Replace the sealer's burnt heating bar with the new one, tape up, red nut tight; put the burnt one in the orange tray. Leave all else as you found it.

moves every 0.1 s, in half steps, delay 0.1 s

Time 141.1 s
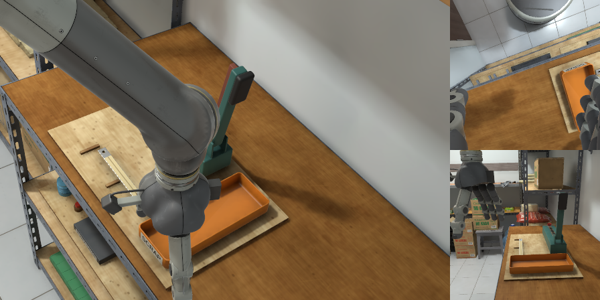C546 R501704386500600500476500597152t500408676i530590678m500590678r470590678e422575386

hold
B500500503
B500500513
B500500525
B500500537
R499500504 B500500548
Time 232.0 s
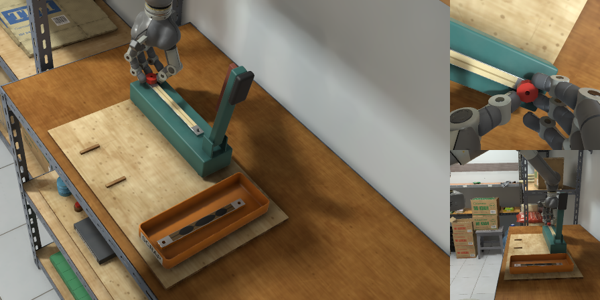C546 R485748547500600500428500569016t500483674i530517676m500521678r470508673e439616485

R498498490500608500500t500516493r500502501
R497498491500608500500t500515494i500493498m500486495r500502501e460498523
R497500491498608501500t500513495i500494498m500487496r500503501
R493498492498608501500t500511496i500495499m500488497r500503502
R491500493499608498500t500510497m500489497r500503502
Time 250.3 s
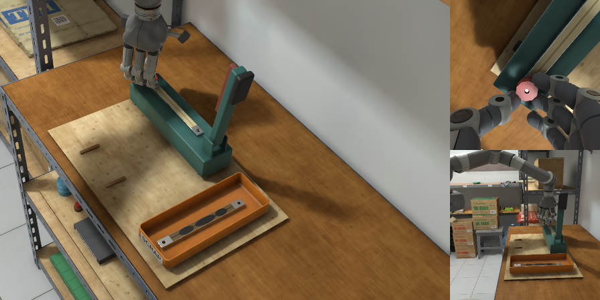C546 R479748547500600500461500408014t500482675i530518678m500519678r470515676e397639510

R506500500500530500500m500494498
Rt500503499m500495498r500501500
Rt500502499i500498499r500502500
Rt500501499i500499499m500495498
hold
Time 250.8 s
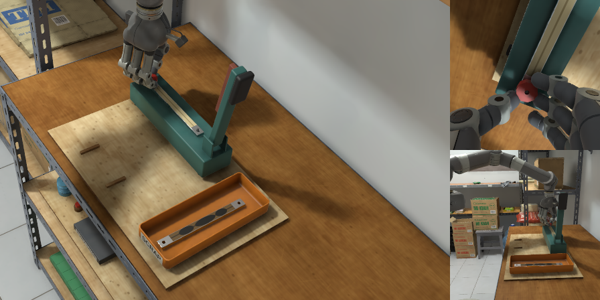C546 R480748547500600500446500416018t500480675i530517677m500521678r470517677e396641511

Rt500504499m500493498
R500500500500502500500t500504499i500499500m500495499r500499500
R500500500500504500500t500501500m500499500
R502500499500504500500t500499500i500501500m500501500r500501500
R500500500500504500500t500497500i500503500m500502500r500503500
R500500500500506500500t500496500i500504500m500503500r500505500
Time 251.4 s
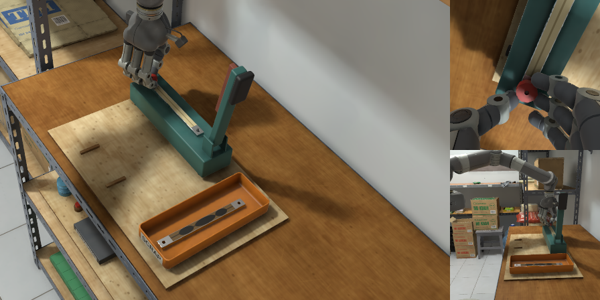C546 R480748547500600500444500417021t500479676i530518677m500522678r470518677e396641511

R500498500500506500500t500495500i500506500m500505500r500506500
R500490500500504500500t500486500i500515500m500512500r500513501
R500470500t500486500i500515501r500514501
R497450492
R488438466i500505500
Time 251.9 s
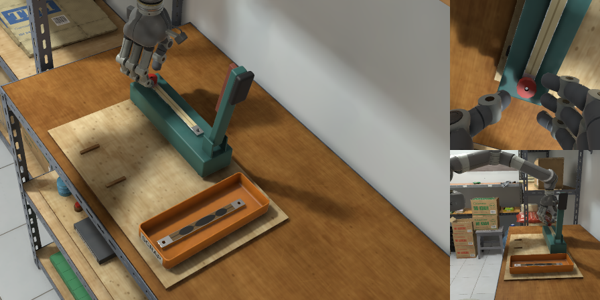C546 R480742546500600500442501419046t500465676i530534678m500534679r470533678e395637510

R480436439
R475446420
R472460412r500501500e462448478
R476470422e469458479
R481478441
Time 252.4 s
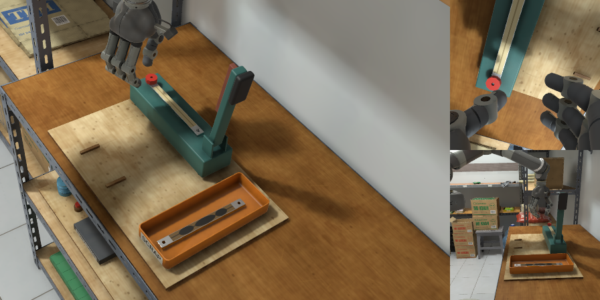C546 R473729526501600501442501419049t500462676i530535678m500535679r470535678e385621503

R491488469
hold
hold
R500500500498500501500
R499500498
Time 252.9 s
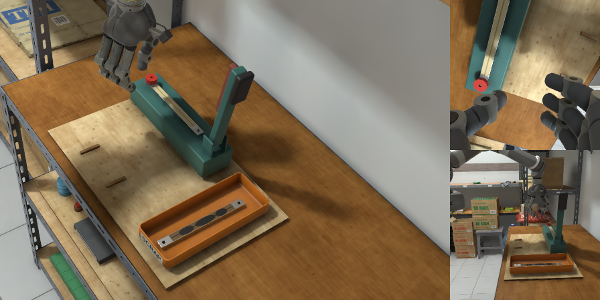C546 R472727522500600500442500419050t500462676i530535678m500535679r470535678e384618502

hold
hold
hold
hold
hold
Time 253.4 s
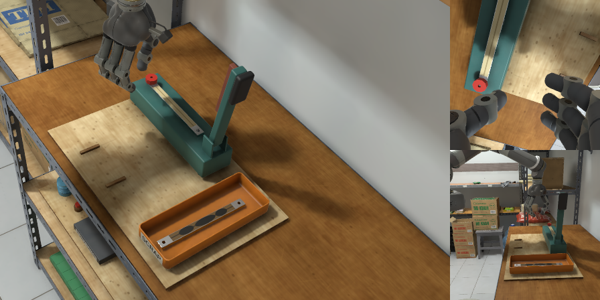C546 R472727522500600500442500419050t500462676i530535678m500535679r470535678e384619502

hold
hold
hold
hold
hold
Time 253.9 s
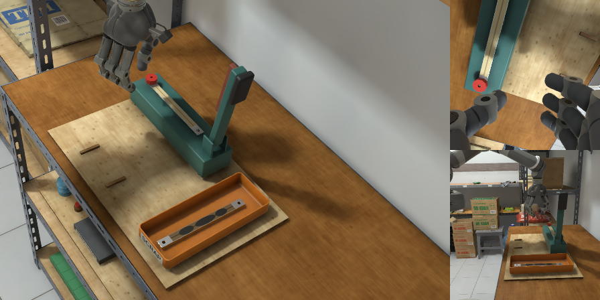C546 R472727522500600500442500419050t500462676i530535678m500535679r470535678e384619502

done
